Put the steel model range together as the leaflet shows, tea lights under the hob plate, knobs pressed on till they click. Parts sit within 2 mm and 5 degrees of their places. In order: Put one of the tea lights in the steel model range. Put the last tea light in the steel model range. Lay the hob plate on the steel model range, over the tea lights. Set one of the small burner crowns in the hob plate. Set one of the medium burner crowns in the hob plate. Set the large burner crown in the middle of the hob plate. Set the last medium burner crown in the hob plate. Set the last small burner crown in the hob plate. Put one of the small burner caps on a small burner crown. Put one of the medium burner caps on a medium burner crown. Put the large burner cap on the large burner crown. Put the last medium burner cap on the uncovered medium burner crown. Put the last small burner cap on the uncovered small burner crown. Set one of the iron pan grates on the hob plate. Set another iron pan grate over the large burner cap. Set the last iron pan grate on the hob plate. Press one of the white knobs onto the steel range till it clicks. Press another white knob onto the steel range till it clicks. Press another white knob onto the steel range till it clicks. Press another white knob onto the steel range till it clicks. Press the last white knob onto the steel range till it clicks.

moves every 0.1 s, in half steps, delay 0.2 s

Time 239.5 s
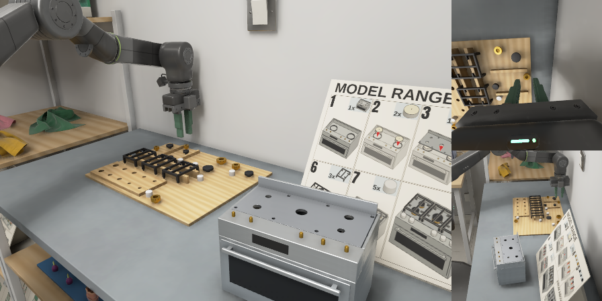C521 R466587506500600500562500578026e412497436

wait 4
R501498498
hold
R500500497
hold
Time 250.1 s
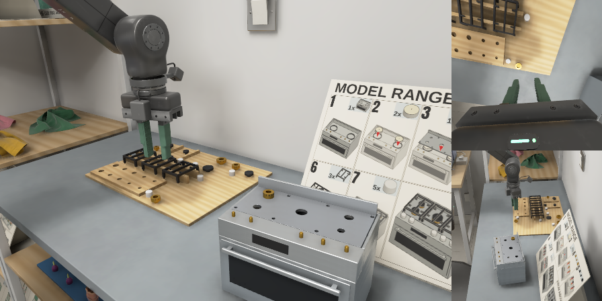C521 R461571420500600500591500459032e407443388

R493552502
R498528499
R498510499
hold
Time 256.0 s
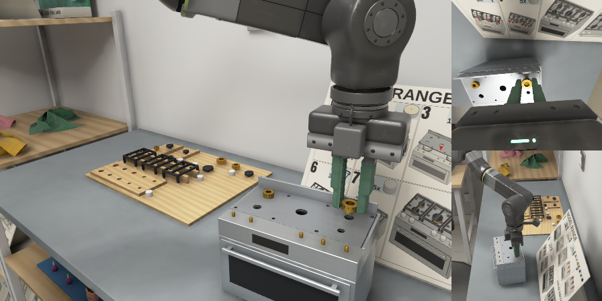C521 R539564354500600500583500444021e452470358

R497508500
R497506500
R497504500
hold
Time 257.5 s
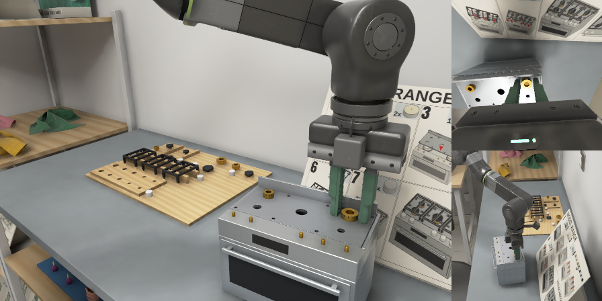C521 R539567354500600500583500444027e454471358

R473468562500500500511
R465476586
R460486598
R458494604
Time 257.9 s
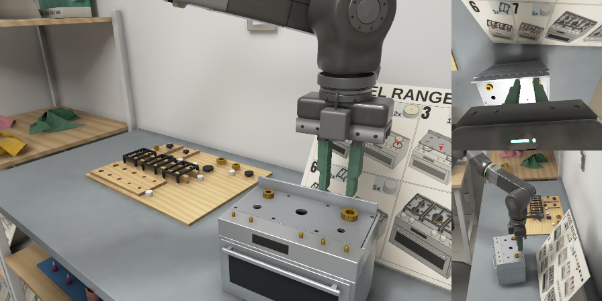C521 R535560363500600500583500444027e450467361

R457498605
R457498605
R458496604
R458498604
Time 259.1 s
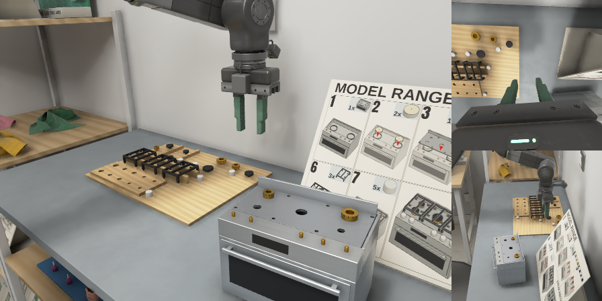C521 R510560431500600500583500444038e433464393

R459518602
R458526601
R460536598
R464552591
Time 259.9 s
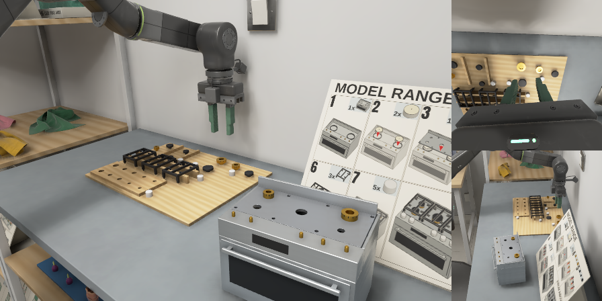C521 R495574470500600499583500444038e428480417

R496540505
R498518499
hold
hold
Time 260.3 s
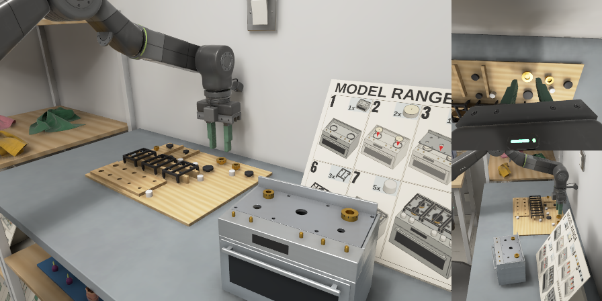C521 R493588475500600500583500444038e428488421

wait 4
R500498497
hold
hold
hold
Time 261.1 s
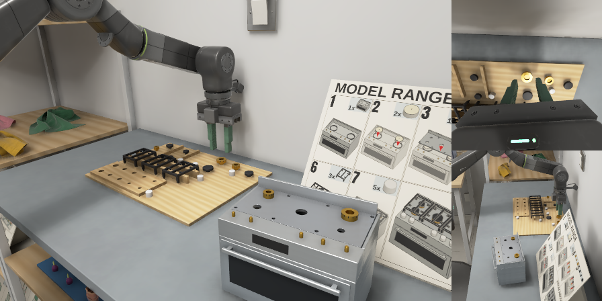C521 R493588475500600500583500444038e429489421

R498506499
R498516499
R498528499
R498532499
R498528499
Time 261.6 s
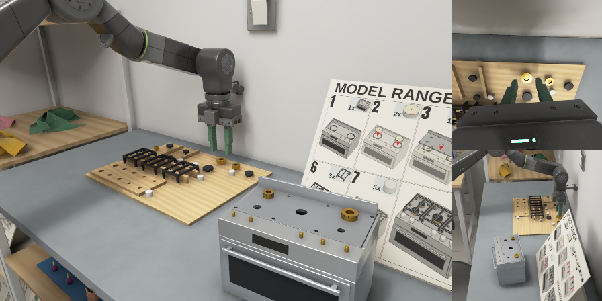C521 R494589475500600500583500444038e429490422

R498518499
R497508497
hold
hold
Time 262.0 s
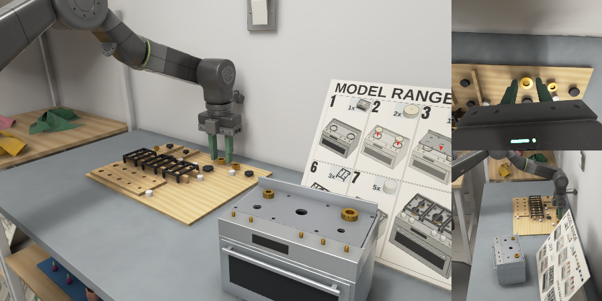C521 R494595475500600500583500444038e430493423

R499498502500500500482
hold
R498498499
hold
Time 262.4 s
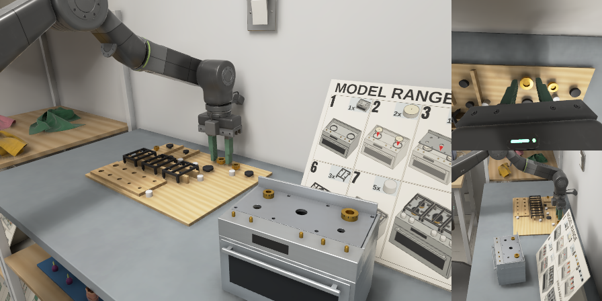C521 R494596475500600500583500444037e430493423

hold
hold
R498484499500500500490
R498466499
R498440496
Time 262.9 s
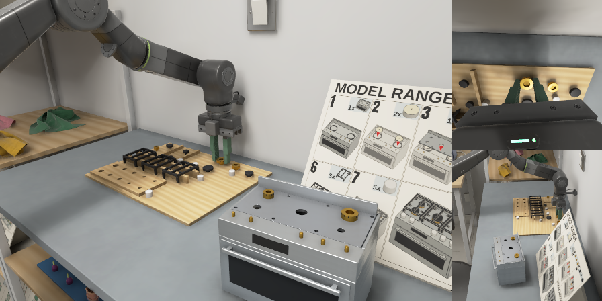C521 R494596474500600500583500444027e430493423

R499420489
R505406473
R511404454
R515414434
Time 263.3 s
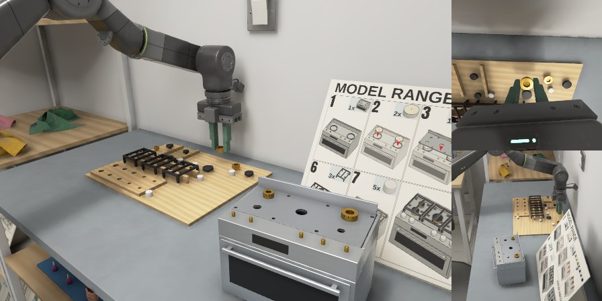C521 R494587474500600500583500444027e428486420

R517428419
R522442408
R524454402
R525466397
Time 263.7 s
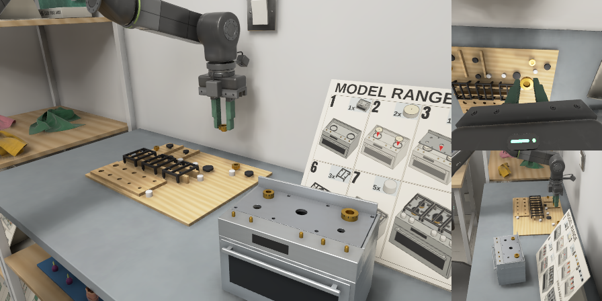C521 R496568463500600500583500444027e427472410

R525474395
R525482395
R523486393
R525492392
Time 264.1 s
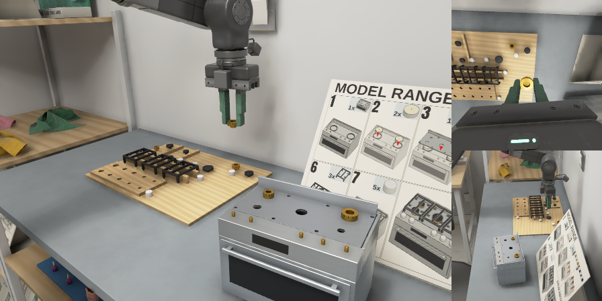C521 R503559439500600500583500444027e428463398

R525494392
R526496393
R526496393
R525498392
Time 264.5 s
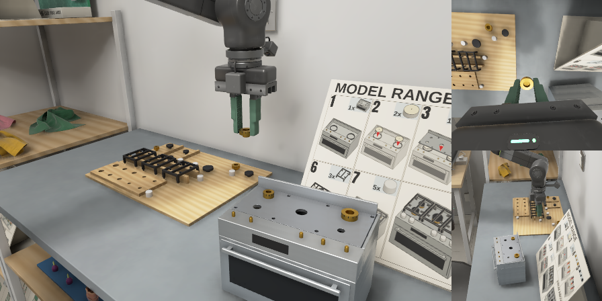C521 R509558416500600500583500444027e431457386

R525498392
R523498393
R523498393
R525500392
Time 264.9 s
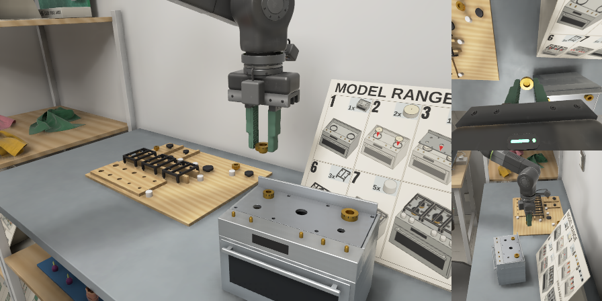C521 R515557393500600500583500444027e434455375

R525504395
R521512405
R518518421
R511524451
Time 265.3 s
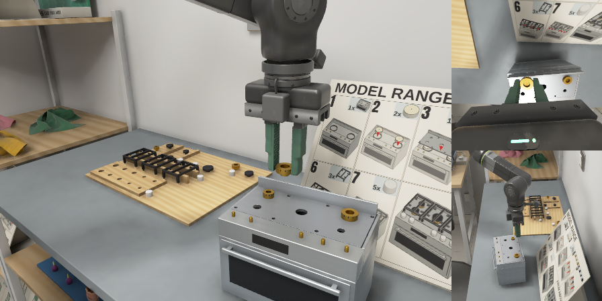C521 R520558370500600500583501444027e439456365

R503526479
R498514496
hold
R497498500
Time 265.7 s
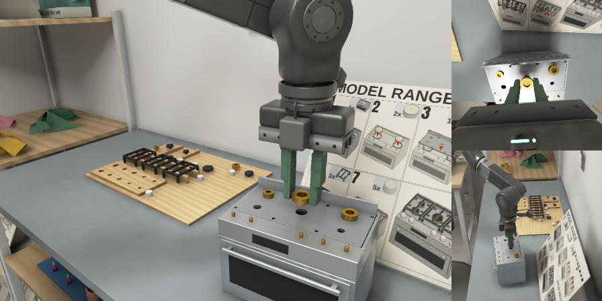C521 R523563359500600500583500444027e443459360

hold
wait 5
R496504499
R496510499
R497512500
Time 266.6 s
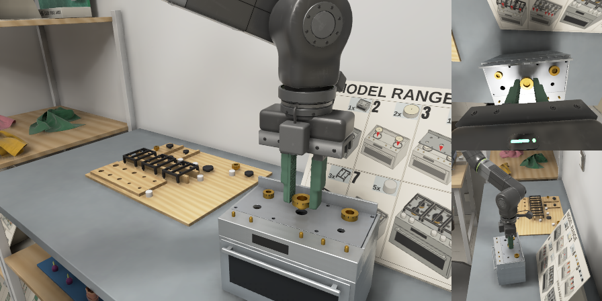C521 R523564359500600500583500444027e443459360

R497510500
R497508500
R498506499
hold
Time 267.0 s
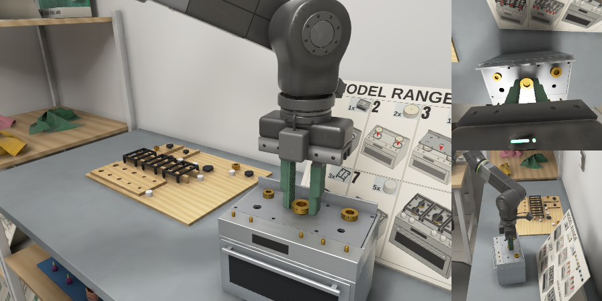C521 R523566359500600500583500444027e444460360

hold
R500500500
hold
hold
hold
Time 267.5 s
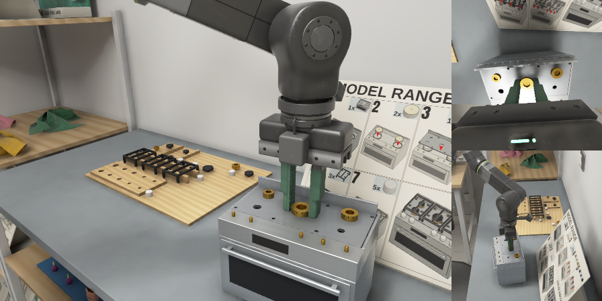C521 R523567359500600500583500444027e444460360

R497500500500500500510
R497500500500500500506
hold
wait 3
R498492499
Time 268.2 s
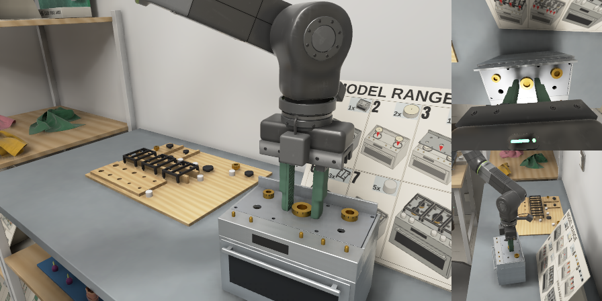C521 R524567359499600500583501444033e444461360

R498478499
R495466515
R490464542
R484470571
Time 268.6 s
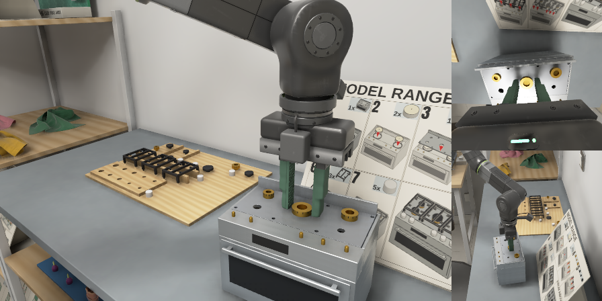C521 R524566359499600500583501444033e444460360

R480480591
R476488601
R476494604
R476498604
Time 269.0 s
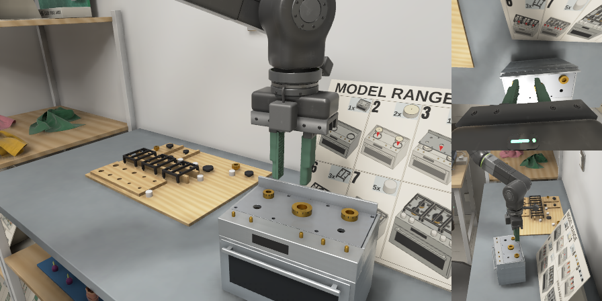C521 R521560372500600500583500444033e439457366

R476500604501500498500
R476498604
R478496602
R478498602
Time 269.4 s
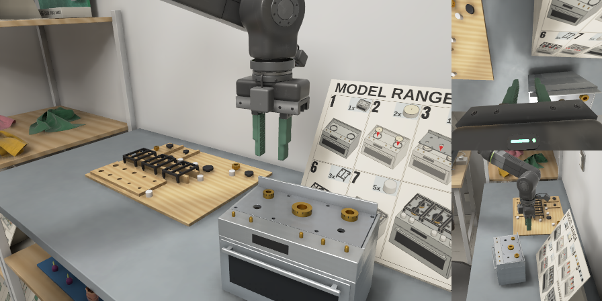C521 R517560395500600500583500444033e436458377

R479500604
R476504604
R476506604
R478510602
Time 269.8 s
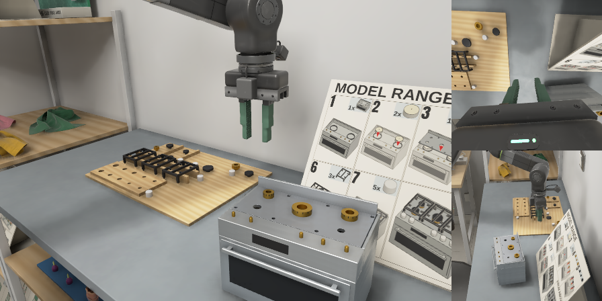C521 R512559417500600500583500444033e434461388

R478516602
R477526599
R477534597
R479548588
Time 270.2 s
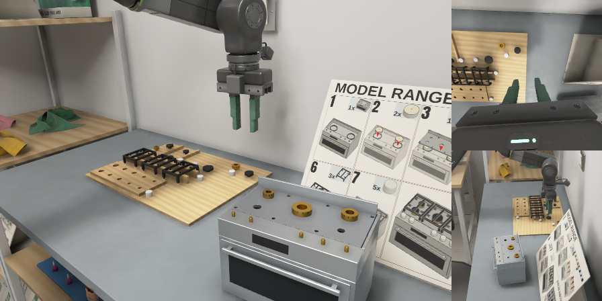C521 R508562437500600500583500444033e432467399

R483562578
R487572558
R490574536
R494564516
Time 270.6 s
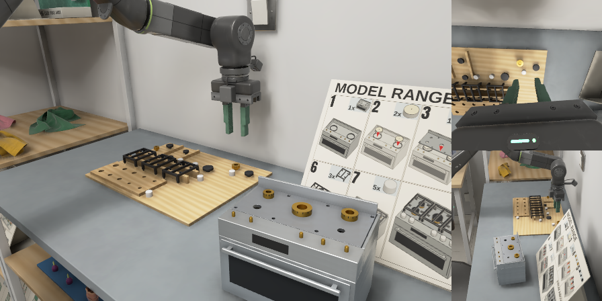C521 R504573459500600500583500444033e432479411

R498546506
R499526502
hold
hold
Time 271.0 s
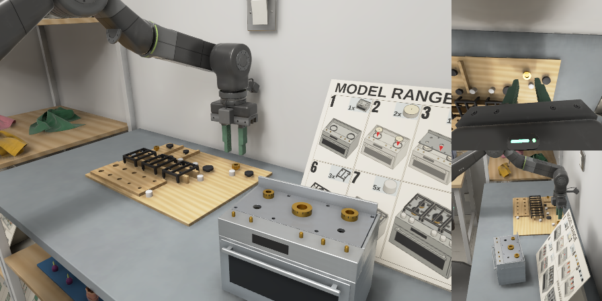C521 R503586464500600500583500444033e434487416

hold
hold
R498506499
R498516499
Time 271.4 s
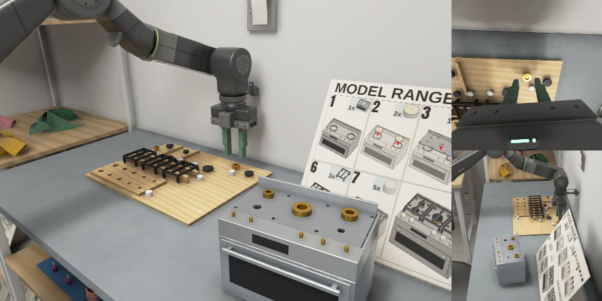C521 R503588464500600500583500444033e434488416

R498526499
R498530499
R498528499
R498520499
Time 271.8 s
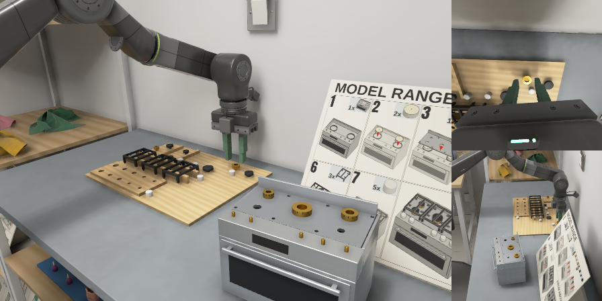C521 R503592464500600500583500444033e435490417

hold
hold
R497498500500500500481
hold
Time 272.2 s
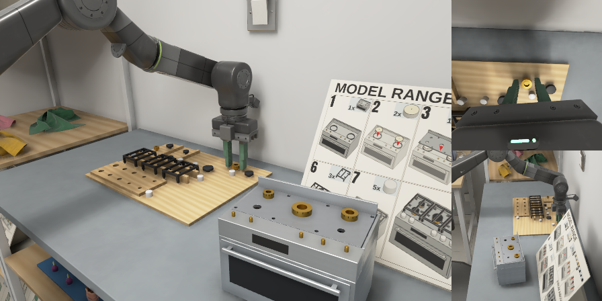C521 R503596464500600500583500444033e436493417

hold
R497498497
hold
hold
hold
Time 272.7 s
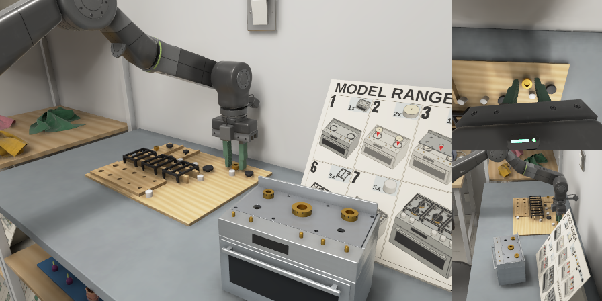C521 R503596464500600500583500444033e436493418

hold
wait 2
R498484499500500500490
R498466499
R498442496
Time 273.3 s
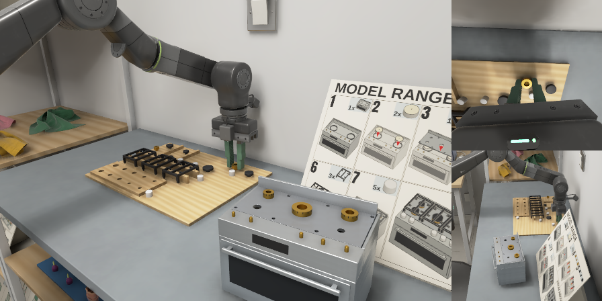C521 R503596464500600500583500444021e436493417

R497426492
R500412479
R500406463
R502410443
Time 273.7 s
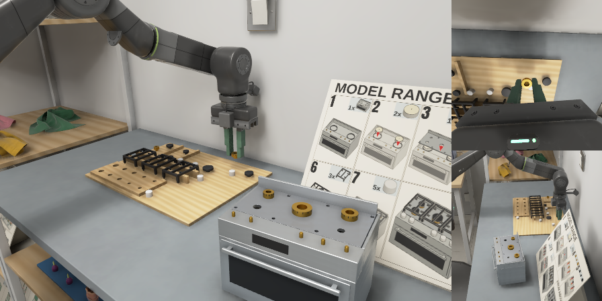C521 R503585463500600500583500444021e434486415

R502422428
R502438415
R502452406
R501464401
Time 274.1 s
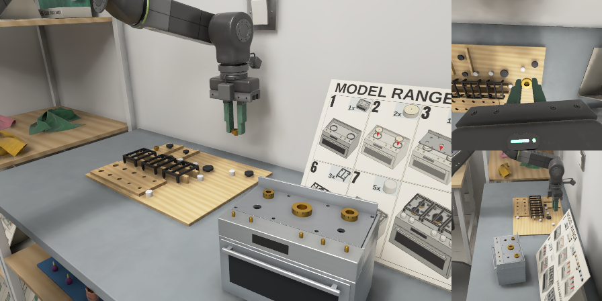C521 R504569454500600500583500444021e431472406

R502474396
R504482395
R504488395
R502492393
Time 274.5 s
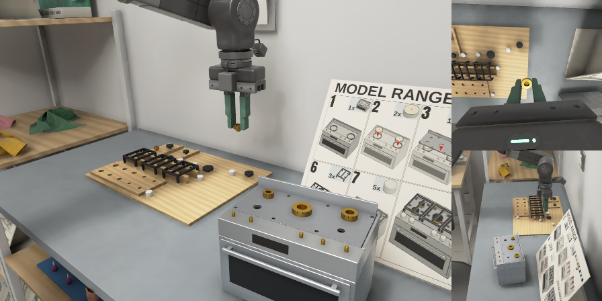C521 R504559434500600500583500444021e429460394

R503496392
R503498392
R502498393
R502498393
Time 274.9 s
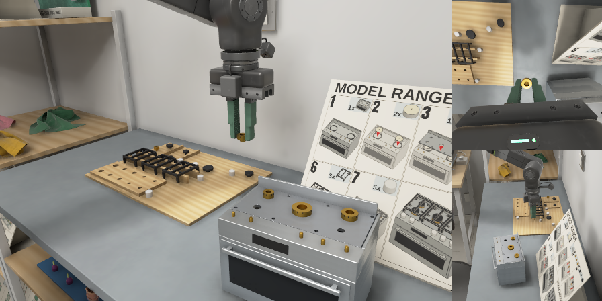C521 R506558411500600500583500444021e429454382

R502498393
R502500393
R502504396
R503512408
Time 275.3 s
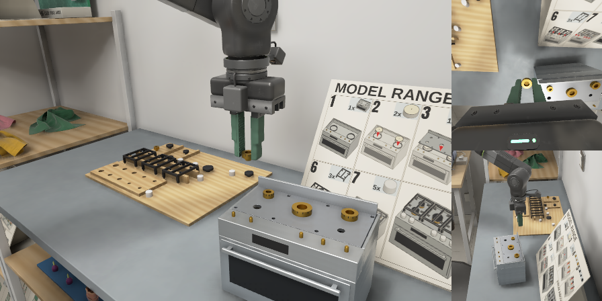C521 R507558385500600500583500444021e429450371

R500520423
R500524455
R499524480
R498516496
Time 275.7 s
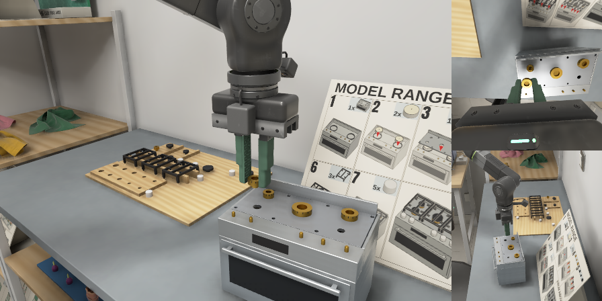C521 R508561366500600500583500444021e431449362

hold
hold
hold
R497504500
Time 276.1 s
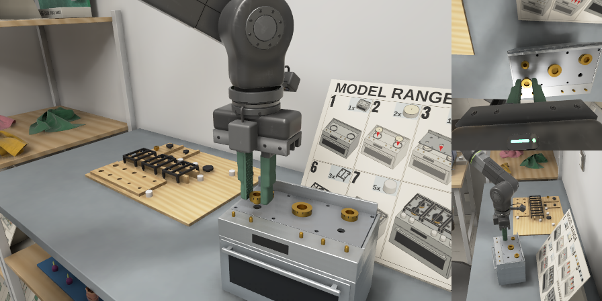C521 R508564363500600500583500444021e433451362

R497508500
R497510500
R497508500
R497508500
R500506500
